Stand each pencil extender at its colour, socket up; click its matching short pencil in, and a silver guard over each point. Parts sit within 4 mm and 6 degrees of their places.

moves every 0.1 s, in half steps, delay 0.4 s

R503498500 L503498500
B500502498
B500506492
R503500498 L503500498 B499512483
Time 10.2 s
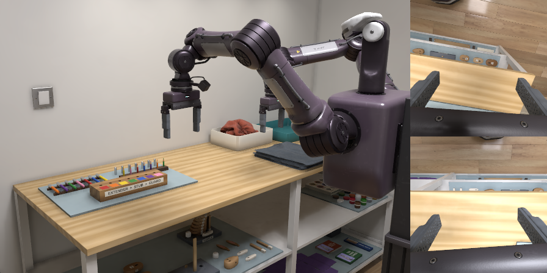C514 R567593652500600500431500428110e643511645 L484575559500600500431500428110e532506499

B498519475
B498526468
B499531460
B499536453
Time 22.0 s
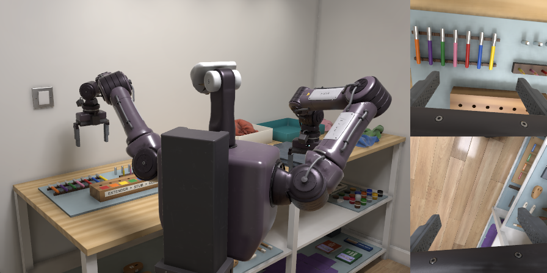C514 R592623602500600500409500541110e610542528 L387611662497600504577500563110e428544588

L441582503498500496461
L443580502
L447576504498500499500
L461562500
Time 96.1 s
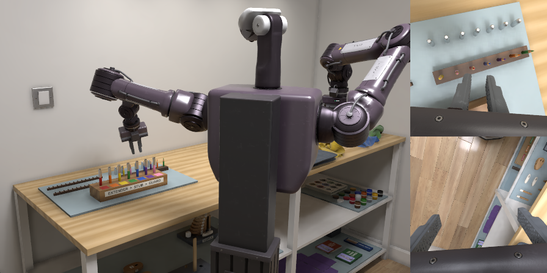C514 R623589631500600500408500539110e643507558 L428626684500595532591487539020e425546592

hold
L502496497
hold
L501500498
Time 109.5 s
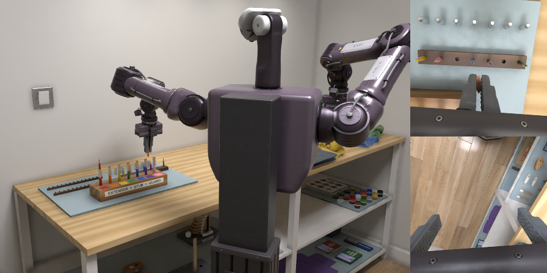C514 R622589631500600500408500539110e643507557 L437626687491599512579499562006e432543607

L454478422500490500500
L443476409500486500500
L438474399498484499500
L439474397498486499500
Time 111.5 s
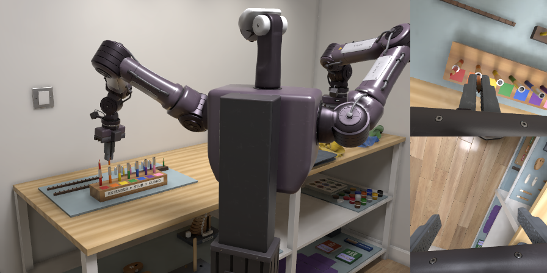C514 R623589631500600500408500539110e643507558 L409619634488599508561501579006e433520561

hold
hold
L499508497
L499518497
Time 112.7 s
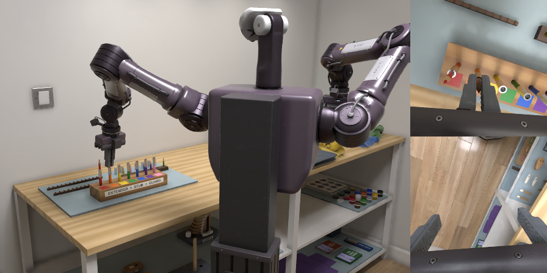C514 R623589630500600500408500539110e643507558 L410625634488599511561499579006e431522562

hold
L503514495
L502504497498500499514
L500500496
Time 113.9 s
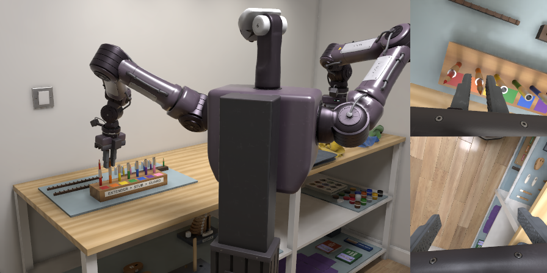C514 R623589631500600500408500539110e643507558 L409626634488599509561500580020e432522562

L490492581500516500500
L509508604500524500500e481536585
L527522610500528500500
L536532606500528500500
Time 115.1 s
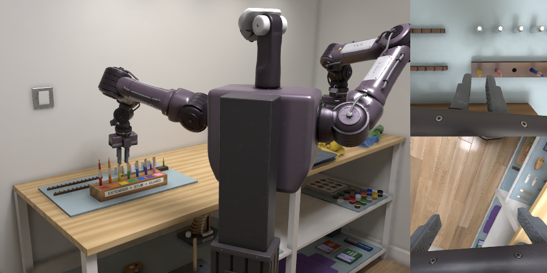C514 R623589631500600500408500539110e643507557 L414636675492599512583500555020e427542597

L501512498
L502524497
L500534496
L500538496
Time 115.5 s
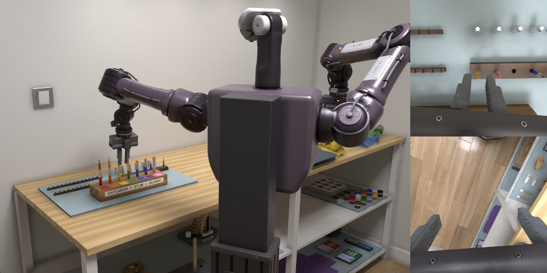C514 R623589631500600500408500539110e643507557 L414636676492599513583500555020e427542597

L500534496
L500528496
L501514498
hold
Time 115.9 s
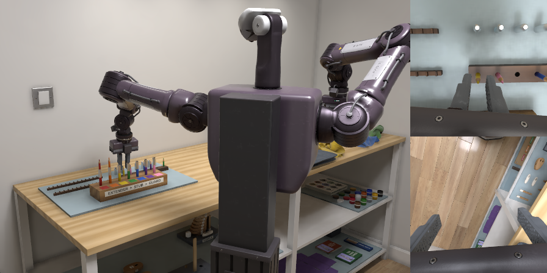C514 R623589631500600500408500539110e643507557 L415644676492599512583500555020e427545598

hold
L500496496500500500480
hold
hold
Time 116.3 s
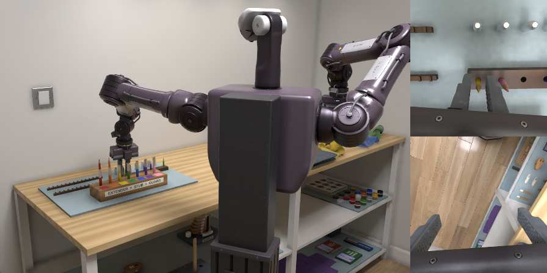C514 R623589631500600500408500539110e643507557 L414648676492599512583500555020e427547599

L502498497
hold
hold
hold
hold
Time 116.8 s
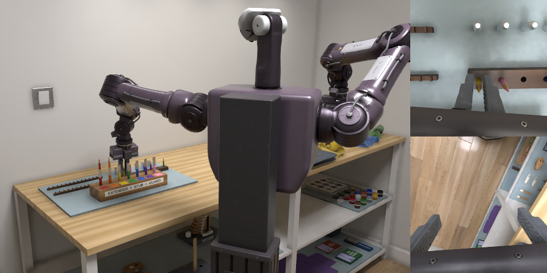C514 R623589631500600500408500539110e643507557 L414648676492599512583500555006e427547599

L502478497
L501454494
L500422484500496500500
L501402468502492501500
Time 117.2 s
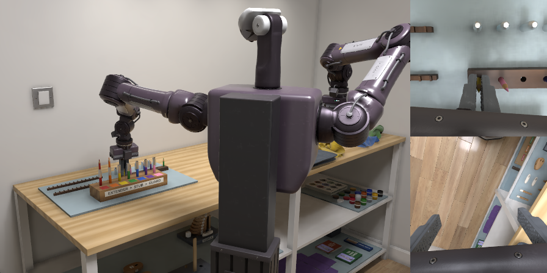C514 R623589631500600500408500539110e643507557 L414648675492599512583500555006e427547599

L501404440500486500500
L498418415500480500500e504440425
L498432400500478500500
L501444398498476499500
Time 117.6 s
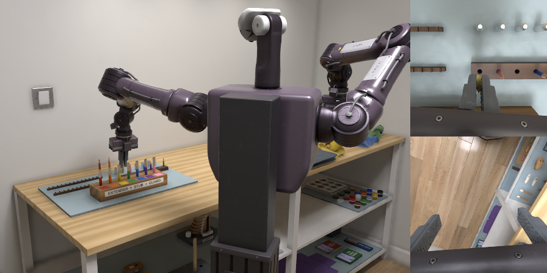C514 R623589631500600500408500539110e643507557 L414636674491599512582500557006e427541596

L507462408498480499500
L514480424498486499500
L515502448498492499500
L513516471
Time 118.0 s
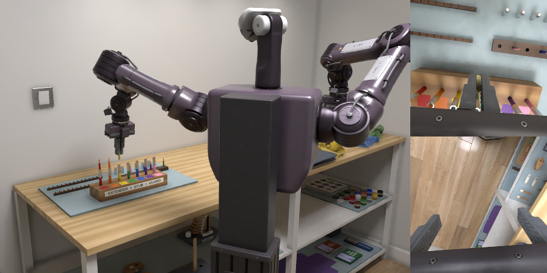C514 R623589630500600500408500539110e643507558 L414617652489599511571500570006e430524574

L508514486
hold
hold
hold
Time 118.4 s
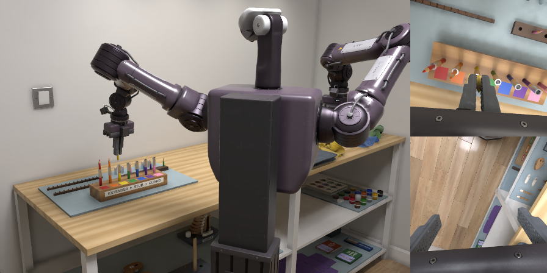C514 R623589631500600500408500539110e643507558 L417617641489599510566500575006e431522564

hold
hold
L501506498
L500516496
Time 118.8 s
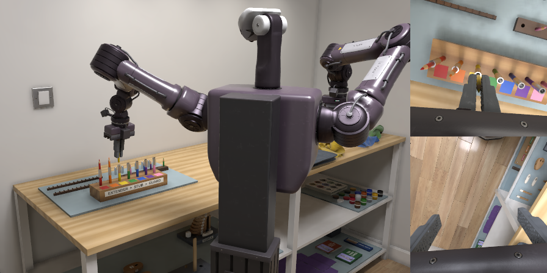C514 R623589631500600500408500539110e643507558 L417617640489599509566500575006e431522564

L500518496
L501514498
L501506498
hold
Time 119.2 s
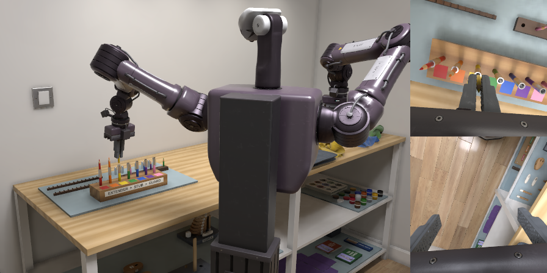C514 R623589631500600500408500539110e643507558 L417619640489599509566500575006e431522564

hold
L502508497
L500518496
L499522497
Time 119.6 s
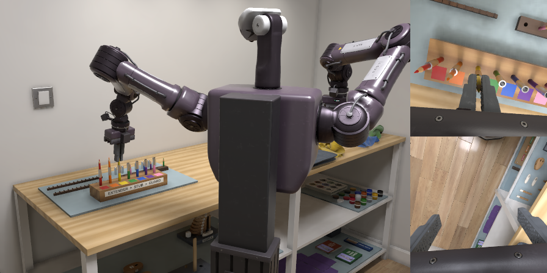C514 R623589631500600500408500539110e643507558 L417621640489599509566500575006e431523565

L501518498
L502518497
L502522497
L500522496
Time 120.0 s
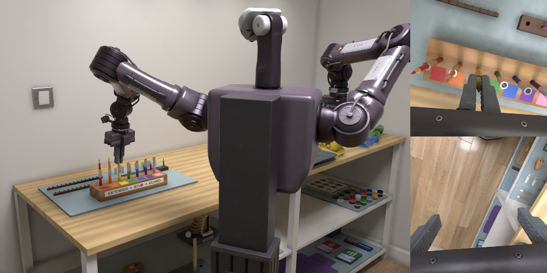C514 R623589631500600500408500539110e643507558 L417625640489599510566500575006e430524566

hold
hold
L500520496
L500518496
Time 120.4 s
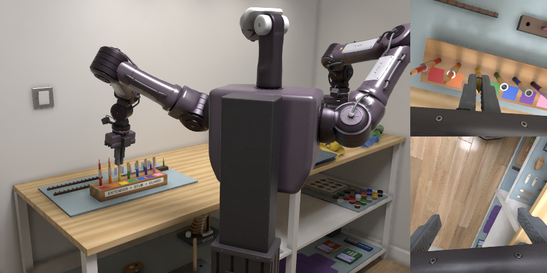C514 R623589630500600500408500539110e643507558 L417625640488599510566500575006e430524566

L500508496
L500500496498500499514
L500498496
hold
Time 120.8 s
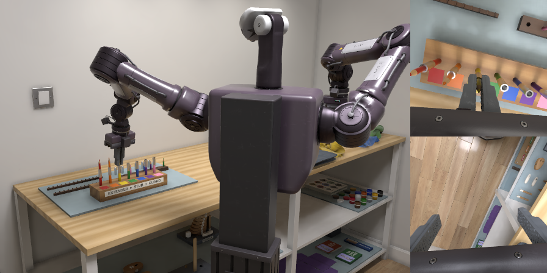C514 R623589630500600500408500539110e643507558 L417625640488599510566500575006e430524566

hold
hold
hold
L498496499
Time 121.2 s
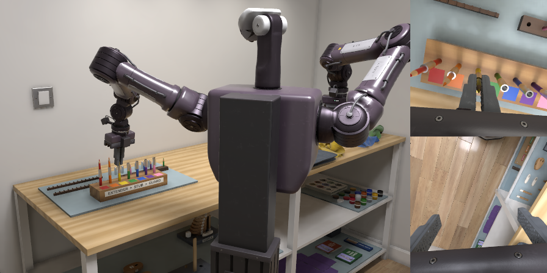C514 R622589631500600500408500539110e642507558 L417625640488599510566500575006e430524566

L489488510
L481480524
L494478552501504498500
L514484581501508498500
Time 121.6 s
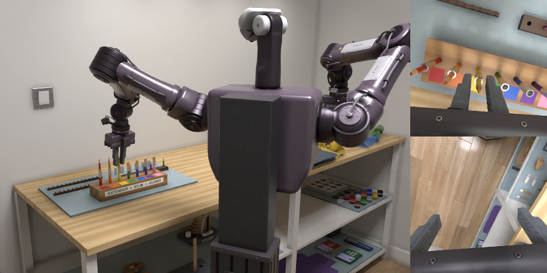C514 R623589631500600500408500539110e643507558 L417625640488599510566500575020e430524566

L539500594500510500500
L560512593499510502500
L568514593502512501500e492564589
L565512586502512501500
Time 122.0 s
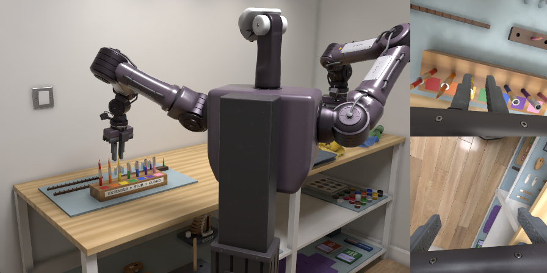C514 R623589630500600500408500539110e643507558 L416621652490599510568500573020e429526575

L546508559502508501500
L526506530500504500500
L516500519
L516500519502502501500
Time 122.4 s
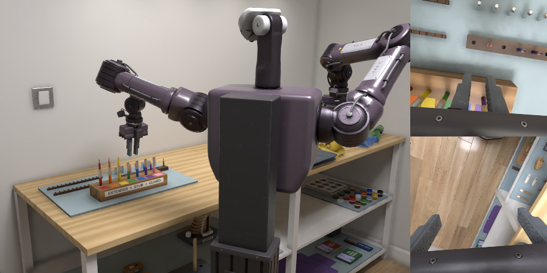C514 R623589631500600500408500539110e643507558 L429624673490599511574500567020e427538594

L516502519502504501500
L517504518e506536525
L516502517500502500500e510514525
L514502516500502500500e513496524
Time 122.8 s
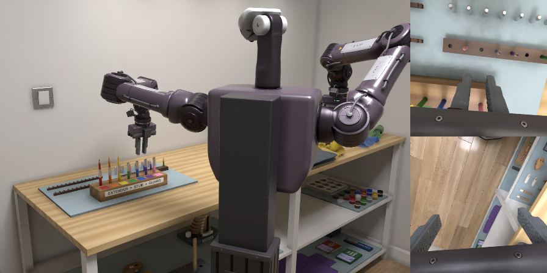C514 R623589631500600500408500539110e643507557 L434625680490599511576500565020e428547600

L520502524503504499500e522464530
L531502538503506499500e541428544
L539504547501506498500e559420557
L543508552500508500500e567438562
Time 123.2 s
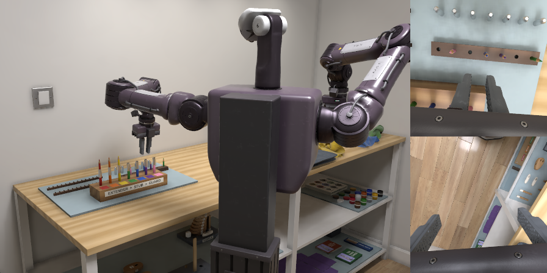C514 R623589631500600500408500539110e643507557 L437627684490599511577501564020e429551605

L549514565502510501500e576464572
L555524576503510499500
L544534555501508498500
L524532529
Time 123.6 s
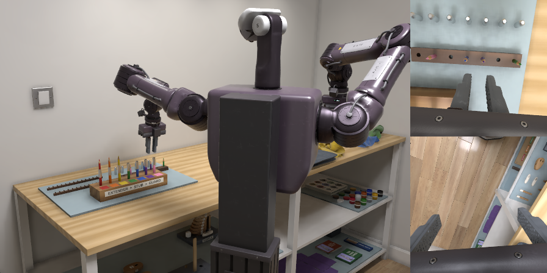C514 R623589631500600500408500539110e643507557 L445628695491599512580500560020e440537616

L508518510
hold
hold
hold
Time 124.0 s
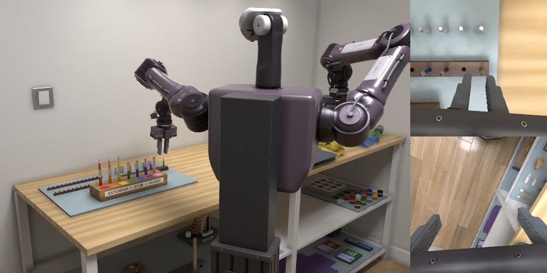C514 R623589631500600500408500539110e643507557 L454636708492599512583500555020e453537628

L499510497
L499524497
L499534495
L500538496500502500500
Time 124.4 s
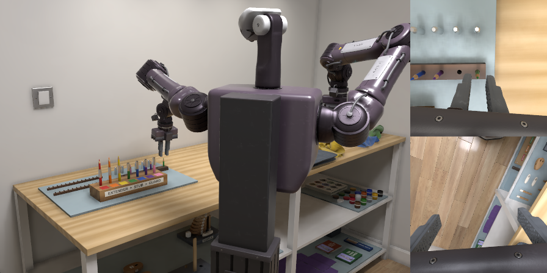C514 R623589631500600500408500539110e643507557 L454636708492599513583499556020e453537629

L500536496
L502526497
L502512497
hold
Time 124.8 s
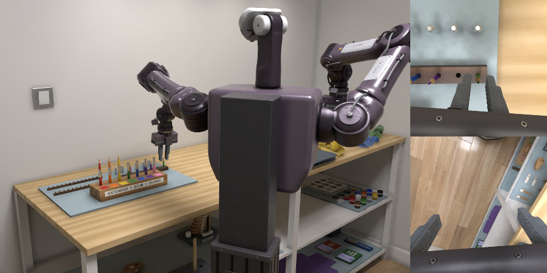C514 R623589631500600500408500539110e643507557 L454644708492599513583500555020e454540630

hold
L499496497500500500480
hold
hold
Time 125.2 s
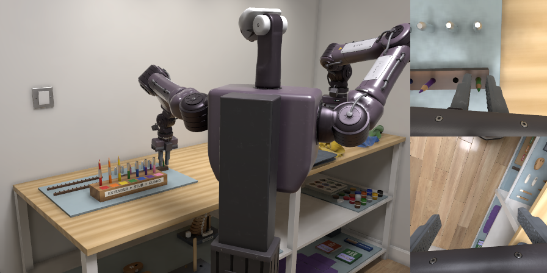C514 R623589631500600500408500539110e643507557 L454648708492599513584500555020e455542631

L502498497
hold
hold
hold
hold
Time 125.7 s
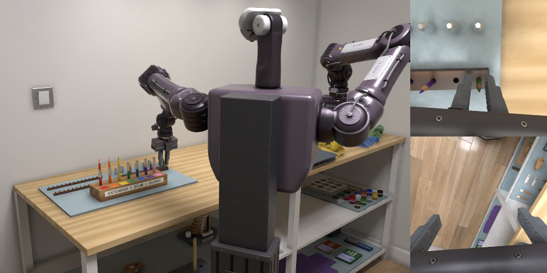C514 R623589631500600500408500539110e643507557 L454648708492599512584500555007e455542631

L501480498
L500460496
L495432485500498500500
L486412473502496501500
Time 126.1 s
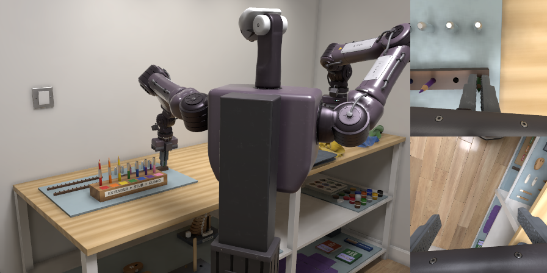C514 R623589631500600500408500539110e643507557 L454648708492599512584500555006e455542631

L471418447500494500500
L459438426499492502500
L459460426499494502500e439512439
L463474433497494501500e443534447
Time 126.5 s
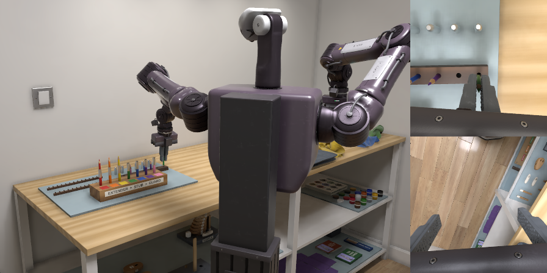C514 R623589631500600500408500539110e643507557 L453637706492599513583500556006e451536626

L467482440497494501500e451540449
L469484443499494502500e464526455
L472484446499494502500e477502458
L476480448500496500500e487474457
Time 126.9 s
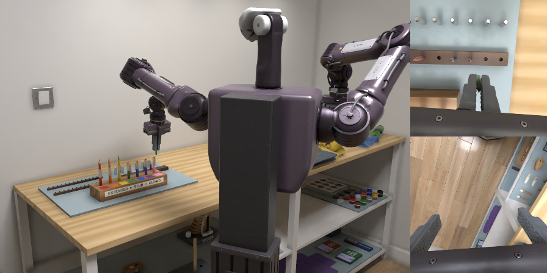C514 R623589630500600500408500539110e643507557 L445625692491599513580499559006e436538611

L472480446500496500500e495454455
L463478430500492500500e500438442
L453474413500490500500
L451472404500490500500
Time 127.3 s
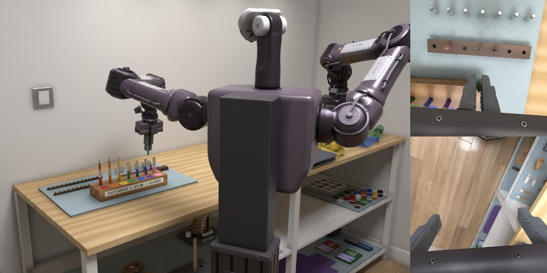C514 R623589631500600500408500539110e643507557 L439622681491599512578500563006e430539600

L453474404498492499500
L468486415498494499500
L486498431500494500500e501494444
L500510453e498504466
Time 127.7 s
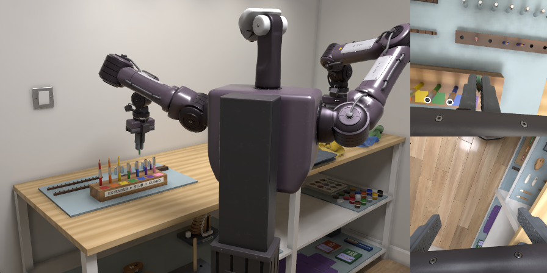C514 R623589631500600500408500539110e643507557 L430617665490599512574500567006e430526583

L509518473e497506489
L507512488
L503504495
hold
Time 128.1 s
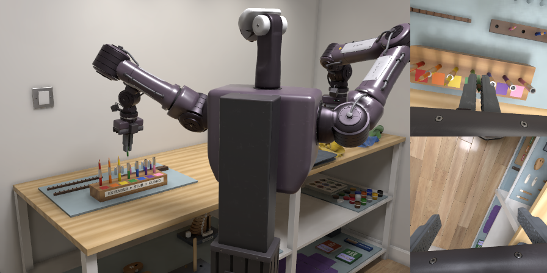C514 R623589631500600500408500539110e643507558 L424615648490599511571499571006e430523569

hold
L502506497
L501514498
L501516498
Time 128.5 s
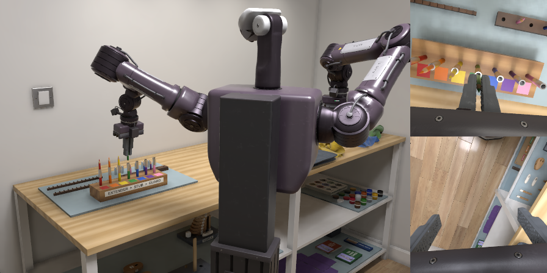C514 R623589631500600500408500539110e643507558 L425618646490599511571500571006e430523568

L501514498
hold
hold
hold
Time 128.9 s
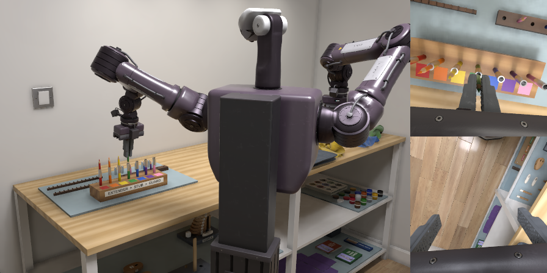C514 R623589631500600500408500539110e643507558 L425620646490599511571499571006e430524569

hold
L499508497
L499520497
L501522498
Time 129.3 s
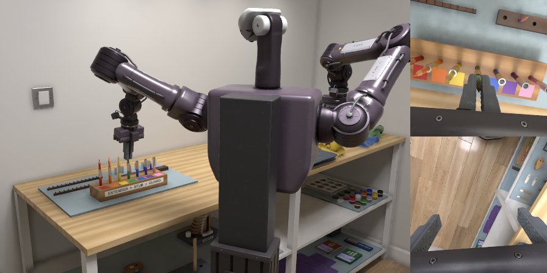C514 R623589631500600500408500539110e643507558 L425621646490599511571500571006e430524569

L501518498
L502518497
L502522497
L502524497
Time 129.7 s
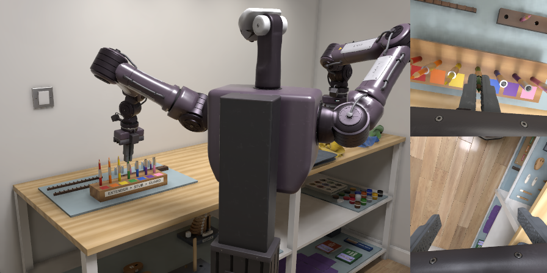C514 R623589631500600500408500539110e643507558 L425625647490599511571499571006e429525571

hold
hold
hold
L500508496
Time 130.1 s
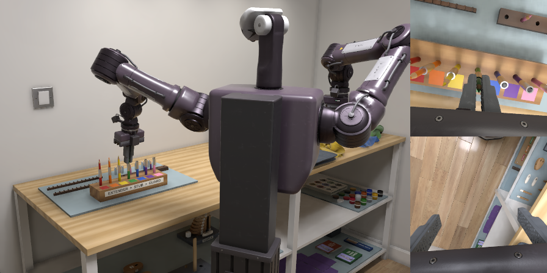C514 R623589630500600500408500539110e643507558 L425625646489599512570499571006e429525571

L500500496498500499514
L501498498
hold
hold
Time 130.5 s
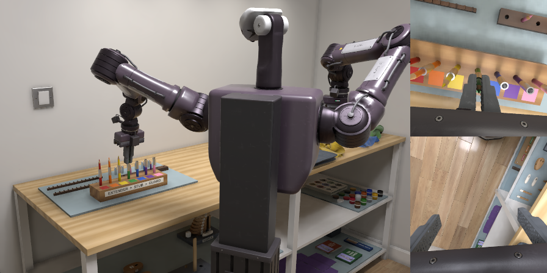C514 R623589630500600500408500539110e642507558 L425625646489599512571500571006e429525571

hold
hold
L498496499
L490488508
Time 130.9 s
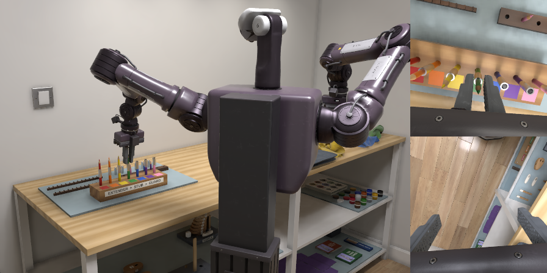C514 R623589631500600500408500539110e643507558 L425626647489599511570500571020e429525571

L483482520500502500500
L482482548500504500500
L492486575500508500500
L513502590500510500500
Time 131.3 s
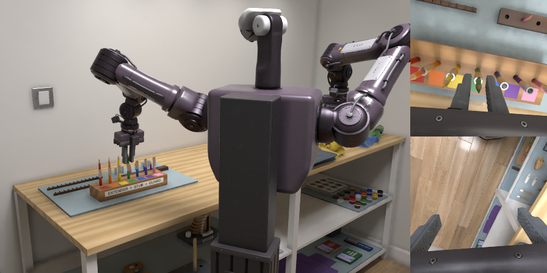C514 R623589631500600500408500539110e643507558 L424625647489599511571500571020e429525571

L530518596500512500500
L537524593501514503500
L535522585501514503500e498598581
L526516558502510501500e500594558
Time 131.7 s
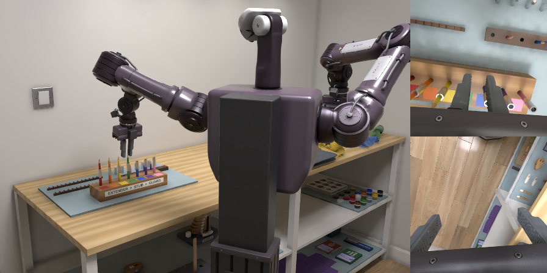C514 R623589631500600500408500539110e643507558 L423622663490599511574500567020e428530584

L514512527e502566534
L508504514502502501500e504544521
Re498502508 L509502512500504500500e506534520
L508508510e506528518
